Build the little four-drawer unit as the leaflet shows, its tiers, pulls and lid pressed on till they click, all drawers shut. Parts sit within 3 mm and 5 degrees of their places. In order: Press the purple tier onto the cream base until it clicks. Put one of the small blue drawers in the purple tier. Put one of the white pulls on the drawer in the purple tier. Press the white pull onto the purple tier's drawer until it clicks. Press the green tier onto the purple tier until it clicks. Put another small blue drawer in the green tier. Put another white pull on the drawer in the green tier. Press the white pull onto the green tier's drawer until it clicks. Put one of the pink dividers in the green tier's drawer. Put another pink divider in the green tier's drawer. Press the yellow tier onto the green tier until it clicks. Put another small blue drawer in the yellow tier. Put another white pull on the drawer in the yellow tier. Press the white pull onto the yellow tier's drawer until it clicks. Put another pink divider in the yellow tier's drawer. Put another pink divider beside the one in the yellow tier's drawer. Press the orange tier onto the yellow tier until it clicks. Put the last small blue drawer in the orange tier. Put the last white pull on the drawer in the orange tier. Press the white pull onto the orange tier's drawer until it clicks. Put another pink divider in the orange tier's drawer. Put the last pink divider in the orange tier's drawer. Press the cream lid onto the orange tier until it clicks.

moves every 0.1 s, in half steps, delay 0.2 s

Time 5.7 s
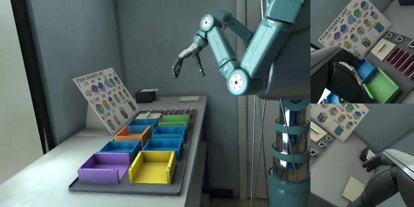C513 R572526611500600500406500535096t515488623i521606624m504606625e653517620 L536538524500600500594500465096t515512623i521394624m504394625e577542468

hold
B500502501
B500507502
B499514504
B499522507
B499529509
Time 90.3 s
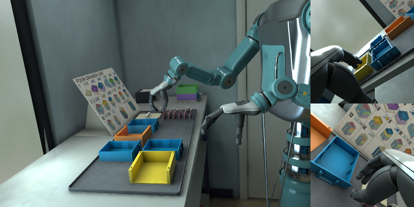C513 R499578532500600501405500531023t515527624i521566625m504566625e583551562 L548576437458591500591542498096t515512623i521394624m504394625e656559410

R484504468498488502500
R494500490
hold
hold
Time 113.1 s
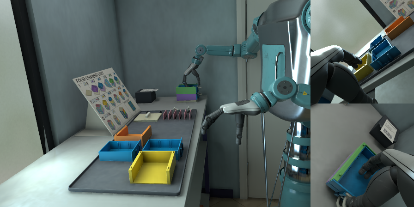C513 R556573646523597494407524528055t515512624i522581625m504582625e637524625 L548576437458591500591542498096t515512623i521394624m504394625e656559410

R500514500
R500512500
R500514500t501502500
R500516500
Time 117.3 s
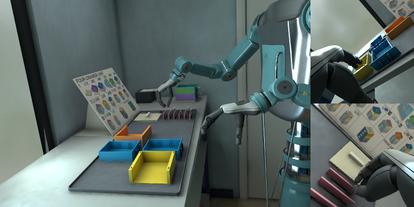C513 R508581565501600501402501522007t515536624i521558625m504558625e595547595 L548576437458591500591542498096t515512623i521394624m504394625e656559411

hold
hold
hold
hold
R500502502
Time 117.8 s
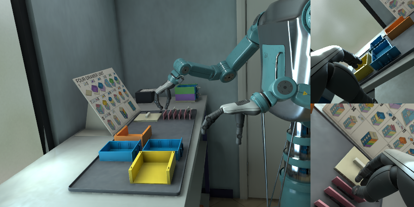C513 R505581561500600501402500521009t515535624i521559626m504559625e592548591 L548576437458591500591542498096t515512623i521394624m504394625e656559410

R502502502
hold
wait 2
R500514500498502500500
R500528498
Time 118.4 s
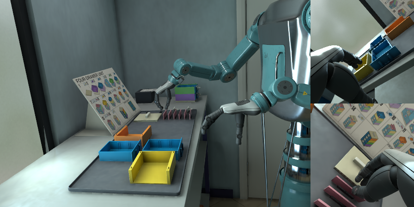C513 R506582561500600501402500521009t515535624i521559626m504559625e593548591 L548576437458591500591542498096t515512623i521394624m504394625e656559410

R500530498
R500524498
R500518500
R500512498
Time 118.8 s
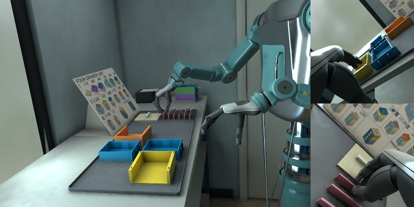C513 R506586561500600500402500522009t515535624i521559626m504559625e594549590 L548576437458591500591542498096t515512623i521394624m504394625e656559410

hold
R500502500
Rt500502500i500496499m500498500
Rt500505500i500494500m500496500
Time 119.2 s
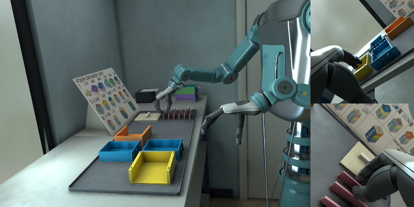C513 R506589561500600500402500522009t515535624i521559626m504559625e594550590 L548576437458591500591542498096t515512623i521394624m504394625e656559410

Rm500496500
Rt500504500i500495500m500496500
R500498500t499500500i500498499m500495500
R500488500t500499500
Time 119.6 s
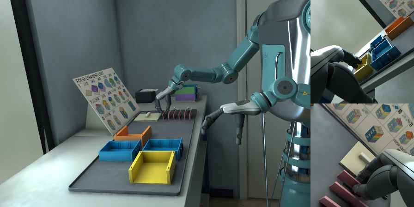C513 R506589561500600500402500522002t515538624i521554626m504556625e594550590 L548576437458591500591542498096t515512623i521394624m504394625e656559410

R500476500t500506498i500495498m500500499
R500466500t501513496i500492498m500500499
R500460500t502518494i499490497m500498498
R500458500i499490496m500496498
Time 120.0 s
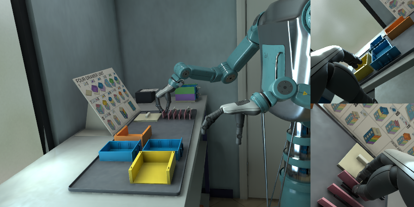C513 R506585561500600500402500522000t515538624i521552625m504553625e594549590 L548576437458591500591542498096t515512623i521394624m504394625e656559410

R500462500i499489495m500494497
R500476500
hold
hold
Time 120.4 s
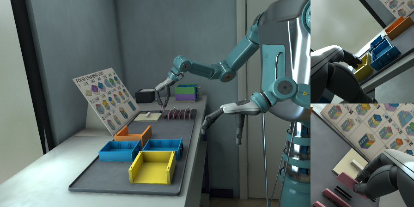C513 R506577561500600500402500522000t515540624i522552625m504554625e592547591 L548576437458591500591542498096t515512623i521394624m504394625e656559410

hold
R511492523500500498500
R522486548499502496500
R534480571499504496500e529482555
R541476583499504494500
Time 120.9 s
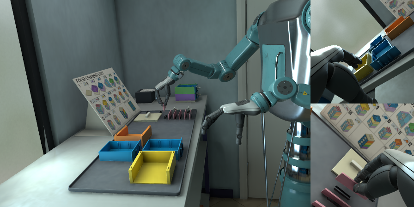C513 R506576563500600500402500522000t515540624i522552625m504554625e592547592 L548576437458591501591542498096t515512623i521394624m504394625e656559410

R544472589499506494500
R545472592502506492500
R545472592502506492500
R543470591499504494500
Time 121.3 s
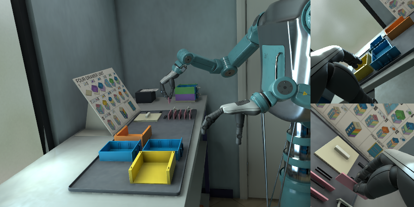C513 R515571579504600499403504525000t515540624i522552625m504554625e600542604 L548576437458591501591542498096t515512623i521394624m504394625e656559410

R543468591499504494500
R543468591499504494500
R543470591501504494500
R543472591501506494500
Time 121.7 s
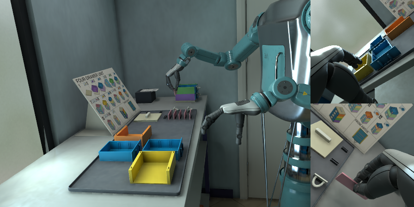C513 R524565599509600499404508528000t515540624i522552625m504554625e610535616 L548576437458591501591542498096t515512623i521394624m504394625e656559410

R545478592499506494500
R545486592499504494500
R545496594499504494500
R545508594499506494500t503516494
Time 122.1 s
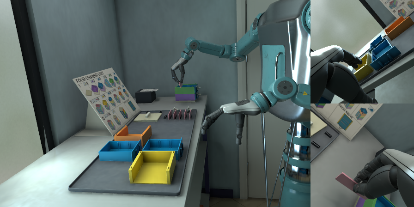C513 R534559619512599499406512532000t515540624i522552625m504554625e621525624 L548576437458591501591542498096t515512623i521394624m504394625e656559410

R543518591501506494500
R540526587501506494500
R534526569501504494500
R526522551501502496500
